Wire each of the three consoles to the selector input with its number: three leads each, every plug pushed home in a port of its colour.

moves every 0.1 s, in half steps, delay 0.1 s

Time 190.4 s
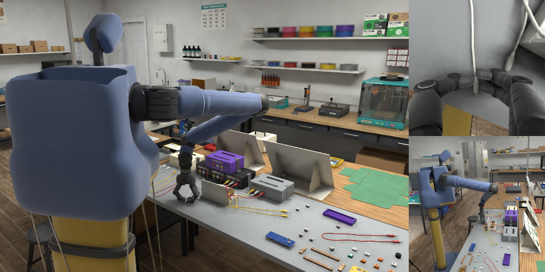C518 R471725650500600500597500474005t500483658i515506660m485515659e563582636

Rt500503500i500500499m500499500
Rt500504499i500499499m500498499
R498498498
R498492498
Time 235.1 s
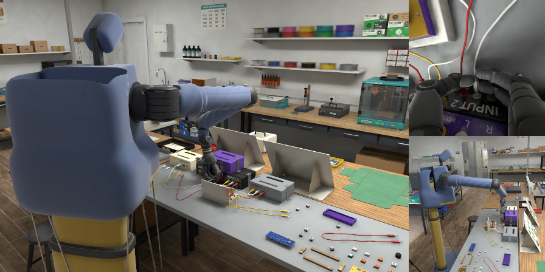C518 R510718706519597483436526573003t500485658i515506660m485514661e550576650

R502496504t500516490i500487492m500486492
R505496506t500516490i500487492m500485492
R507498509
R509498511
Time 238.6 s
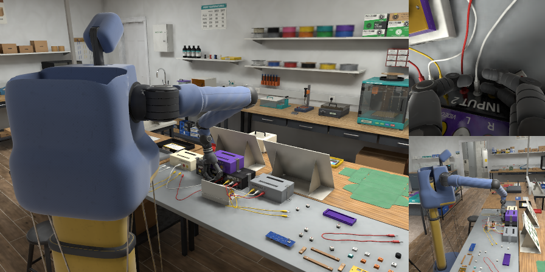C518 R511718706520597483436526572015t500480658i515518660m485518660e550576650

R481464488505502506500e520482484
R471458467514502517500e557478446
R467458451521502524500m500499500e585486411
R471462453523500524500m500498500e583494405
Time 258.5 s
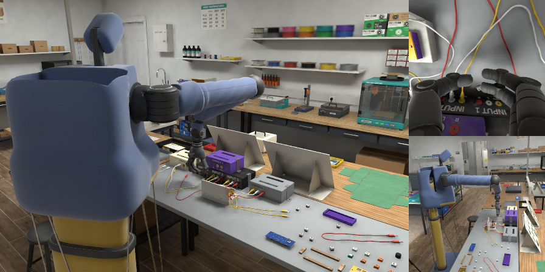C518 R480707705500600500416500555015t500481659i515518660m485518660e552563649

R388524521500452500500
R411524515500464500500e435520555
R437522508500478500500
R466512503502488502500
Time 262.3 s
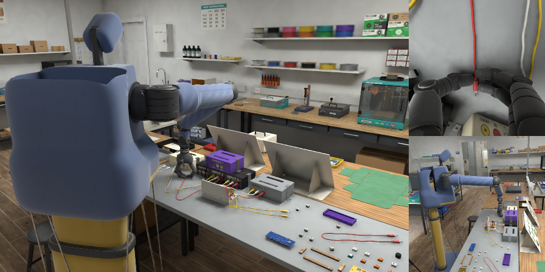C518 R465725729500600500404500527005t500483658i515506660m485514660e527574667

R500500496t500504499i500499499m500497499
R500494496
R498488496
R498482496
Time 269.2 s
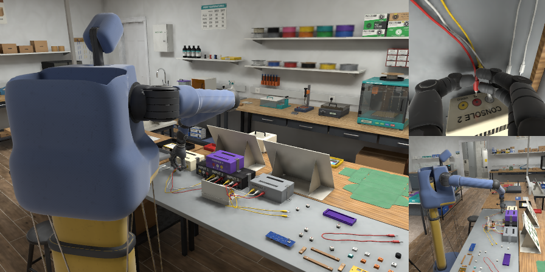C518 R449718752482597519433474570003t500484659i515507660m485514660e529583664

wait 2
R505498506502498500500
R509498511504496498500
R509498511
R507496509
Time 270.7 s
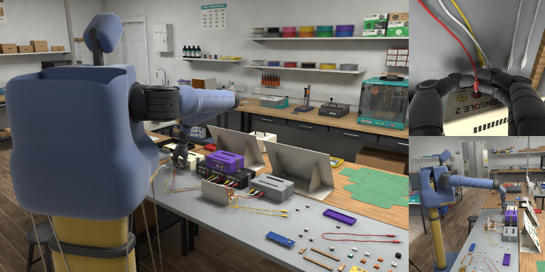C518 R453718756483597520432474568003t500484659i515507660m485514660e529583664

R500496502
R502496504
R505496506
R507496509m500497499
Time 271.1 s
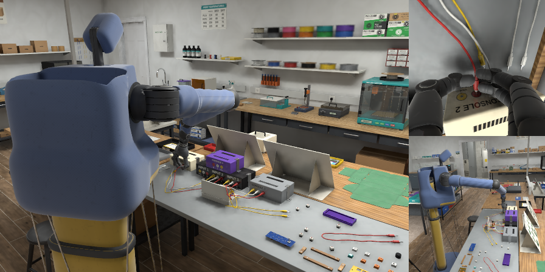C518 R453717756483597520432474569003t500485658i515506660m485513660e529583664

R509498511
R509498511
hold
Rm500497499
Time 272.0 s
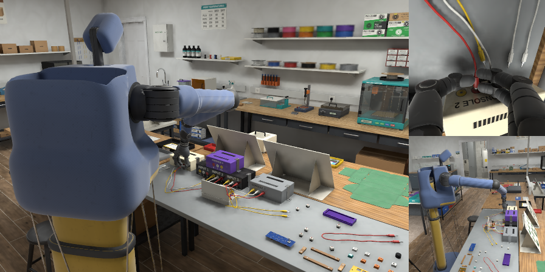C518 R455717758483596520432474569003t500485659i515508661m485513660e529583664

Rt500507497i500493497m500494498
hold
hold
R498498496t500508495i500492495m500493496
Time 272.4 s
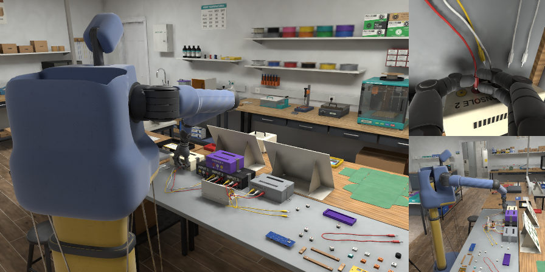C518 R455717758483596520432474568003t500485659i515508661m485513661e529583665

R498498498t500509495
Rt500506496i500496496m500495497
Rt500500498i500504498m500501499
Rt500496500i500509499m500505500
Rt500495500i500510499m500505500
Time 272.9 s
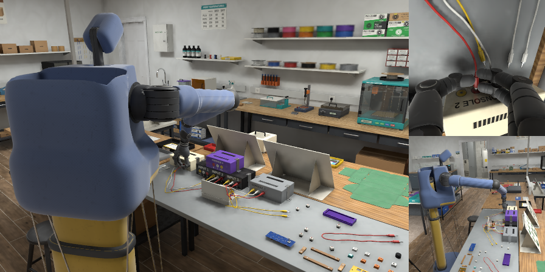C518 R455717758483597520432474568004t500485658i515509660m485514660e529583665

hold
Ri500503500
hold
hold
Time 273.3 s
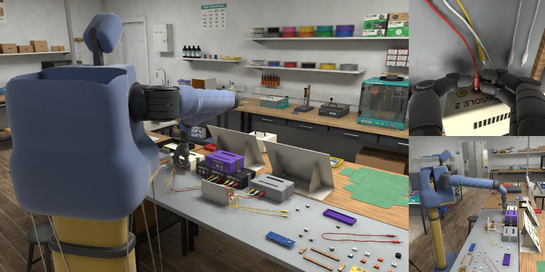C518 R455718758483597520432474569015t500480658i515518660m485518660e529583664

R495498494502494498500
R495498492504490496500e496494502
R493498491504492496500t500501500e496494502
R493500491e494502503
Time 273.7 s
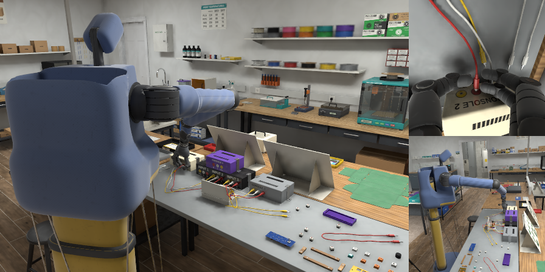C518 R454718757484596521428474564015t500480658i515518660m485518660e529582665

hold
hold
hold
Rt500505500i500496500m500495500
hold
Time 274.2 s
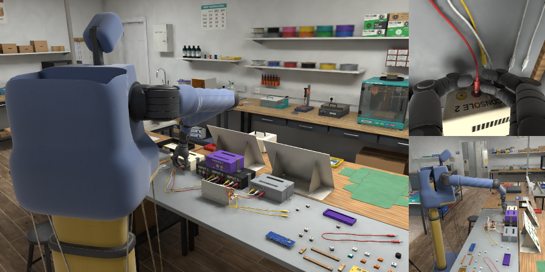C518 R454718756484596521428474564014t500481658i515518660m485518660e529582665

Ri500496500m500495500
Rt500503500i500495500m500498500
Rt500498500m500500499
Ri500495500
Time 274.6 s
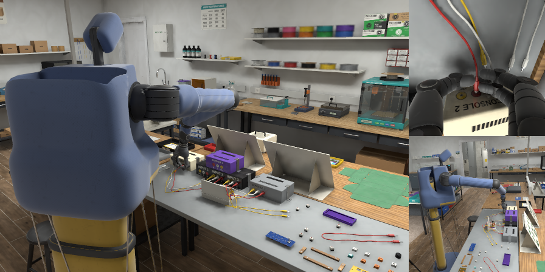C518 R454718756484596521428474564005t500486659i515512660m485514661e529582665

Ri500495500
Rt500504498i500499499m500497499
Rt500511494i500495496m500492496
Rt500516491i500491494m500487494
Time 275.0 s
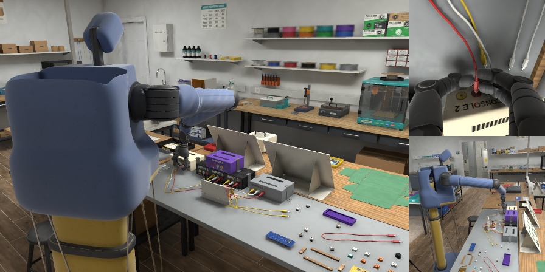C518 R454718756484597521428474564003t500485658i515508659m485514660e529582665

R498496498t500513493i500492495m500489494
R498494498i500492496m500488495
R498492498t500513492i500492495m500487494
R498494498i500491495
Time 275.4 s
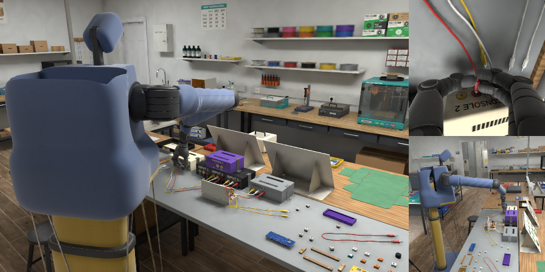C518 R454718756484597521428474564000t500488658i515507658m485514660e529581665

Rm500486493
Rt500515491i500490495
hold
Rm500485493
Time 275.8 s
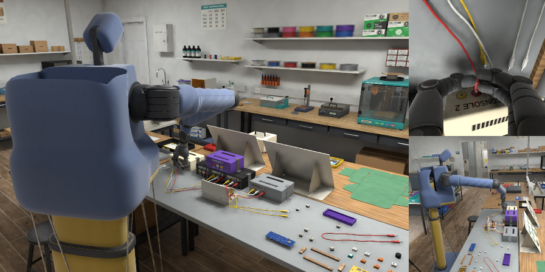C518 R454718756484597521428474564000t500488658i515506659m485513660e529581665

R500494498
R500494500
R502496502t500516489i500489493m500484491
R502496504t500517489i500488493m500483491
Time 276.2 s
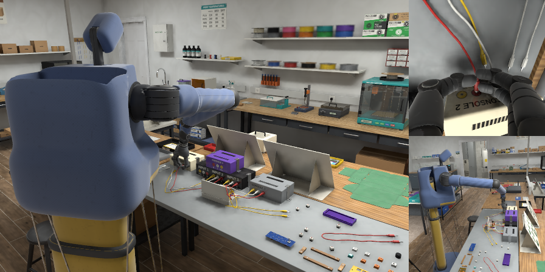C518 R454717756484597521428474564000t500488659i515506659m485513661e529581665

R505496506
R507496507
R509496509
R509496509
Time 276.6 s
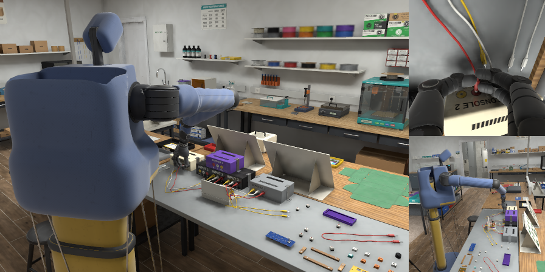C518 R454717756484597520428474564000t500488659i515506659m485513661e529581665

hold
hold
R500496500
R498496496
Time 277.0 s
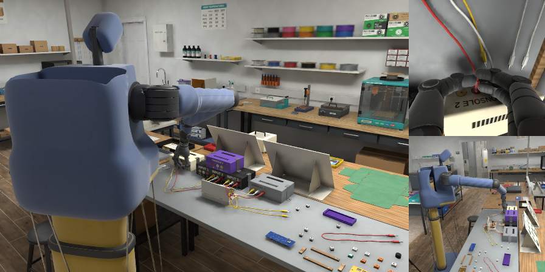C518 R455717757484597521428474564000t500488659i515506660m485513661e529581665

hold
R495496494
hold
hold
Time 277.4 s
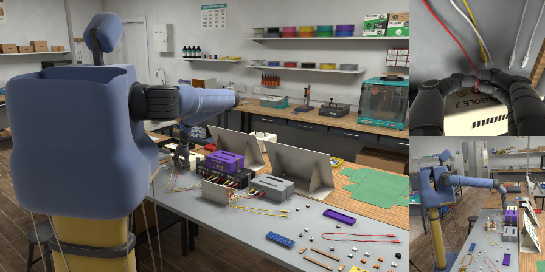C518 R455717757484596521428474564000t500488659i515506659m485513661e529581665

Rt500517488
Rt500512491i500494495m500488493
Rt500501497i500504499m500497497
Rt500493500i500511500m500504498
Rt500492501i500511501m500505499
Rt500492500i500509501
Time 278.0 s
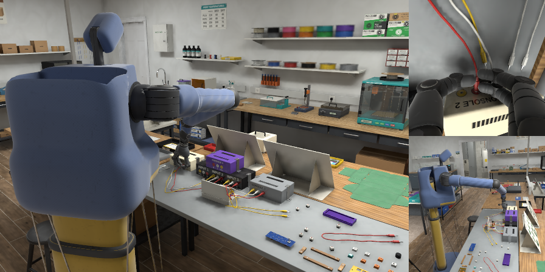C518 R454717757484596521428474564009t500483659i515514659m485515660e529581665

Rt500497500i500504501
Ri500501500
R498496498t500501500
R497482492
R490466483496500496500
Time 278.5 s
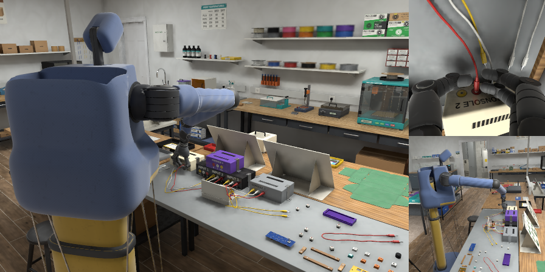C518 R454717756484597521428474564015t500480659i515518660m485518660e530581664

R473456471485500487500e457468530
R456456462474498481500e420458548
R450464465474498479500e403464554
R459472472478500480500e410478545
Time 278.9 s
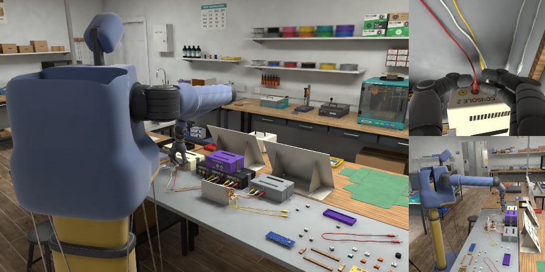C518 R449709750493599509426489566015t500481659i515518660m485518660e518572672

R478482482485500487500
hold
R500496496
hold
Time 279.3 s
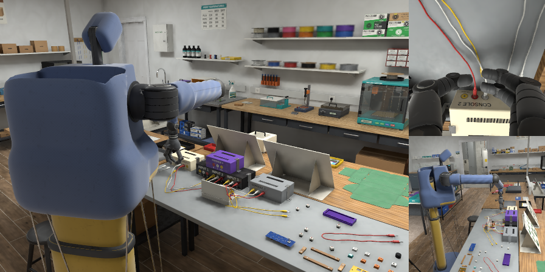C518 R446706747500600500425500566015t500481659i515518660m485518660e512571675

hold
hold
hold
R496498498
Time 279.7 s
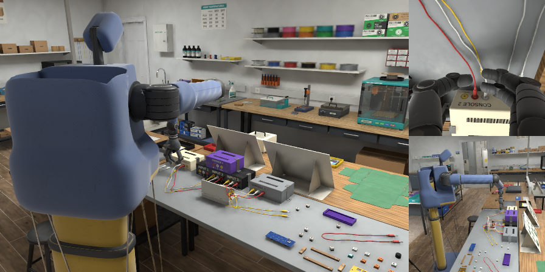C518 R445706747500600500425500566015t500481659i515518660m485518660e511571675

hold
hold
hold
R491486489500486500500t500505500i500495500m500495500
R484480480500470500500
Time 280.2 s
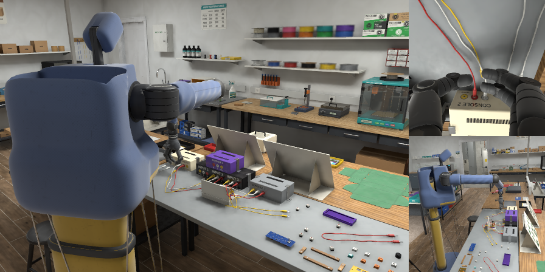C518 R445706747500600500424500565015t500481659i515518660m485518660e511570675

R477492470500448500500t500505500i500495500m500495500
R472510465500432500500t500504500i500495500m500495500e486484505
R473520469500440500500t500503500i500495500m500495500e481490508
R479524476500458500500t500504500i500495500m500495500
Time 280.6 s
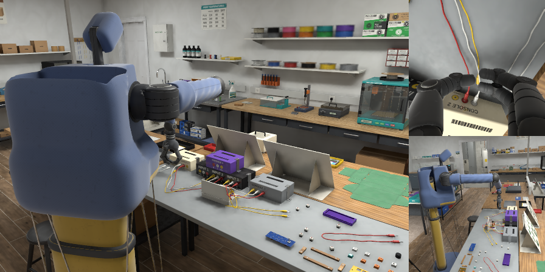C518 R440706740500600500404500529002t500487659i515512660m485512660e509566676

R489516487500478500500t500504500i500496500m500496500
Rt500501499i500499499m500499499
Rt500506496i500494497m500494497
R498496496500500500500t500511492i500490494m500490494
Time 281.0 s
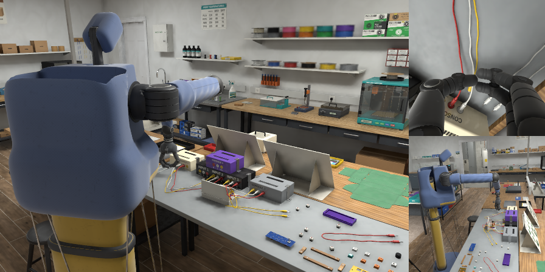C518 R438709738500600500401500515000t500490658i515507660m485508660e508566676

R495498494500500502500t500515490i500487493m500487493
R486508485501498510500t500512492i500490494
R477518472504496522500t500506497i500494498m500494498
R472524463505494530500t500502500i500499500m500499500
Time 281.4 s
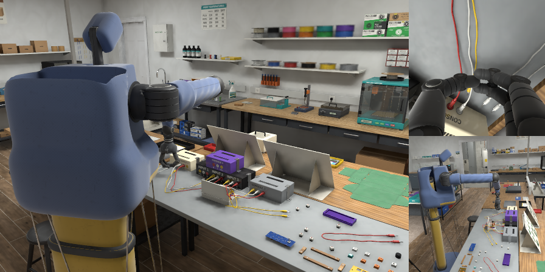C518 R436711736495600501401495514000t500495656i515503658m485503658e514569674

R472526461505492532500t500499501i500501501m500501501
R473530467503492530500t500497501i500503501m500503501
R477530474502496524500
R486526483501498514500e524534481
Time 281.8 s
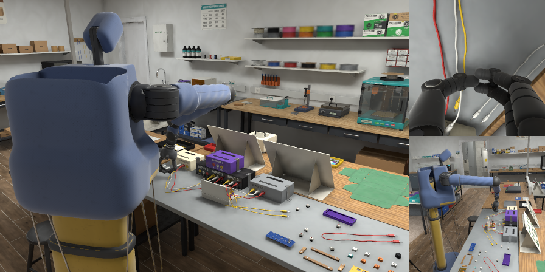C518 R430717729474596502404473509000t500492657i515506659m485506659e526579667

R491522493t500500501e505520493
R498520498t500503499i500498499m500498499e498518498
R498518498500500502500t500509495i500492496m500492496e498516498
Rt500514490i500487493m500487493
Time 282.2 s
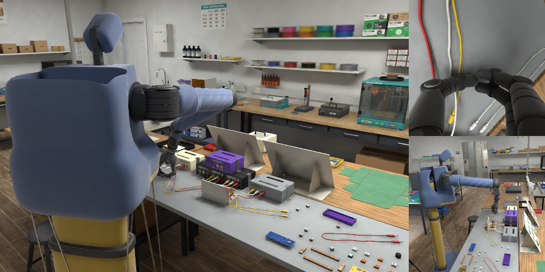C518 R429723727470595503405469508000t500492658i515506659m485506659e527582666

R500500498t500514490i500487492m500487492
R498500498t500513491i500488493m500488493
hold
Rt500512492m500489494
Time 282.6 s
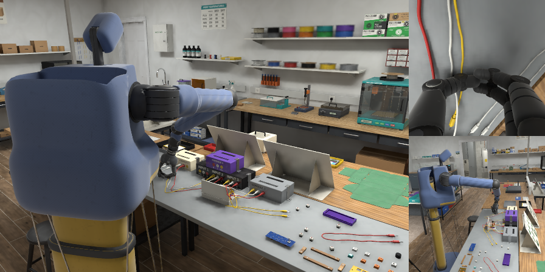C518 R429723727469595503405469508000t500495656i515503658m485503658e527582666

R491500487
R483500470
R477500454
R473500448
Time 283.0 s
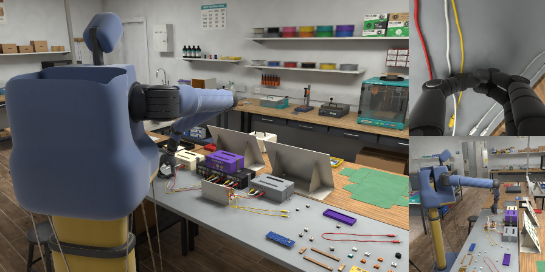C518 R427723724469595503405469508000t500495656i515503658m485503658e528583665

R465500447
R459502450e494506503
R453500456e485510508
R450500461e483514508
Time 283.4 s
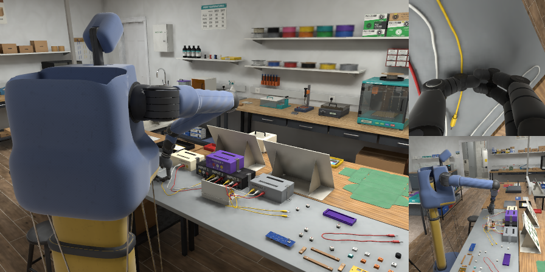C518 R420723713469595503405469508000t500495656i515503658m485503658e527584666

R461492468e488508505
R478476482e498492502
R491464493
R496460496
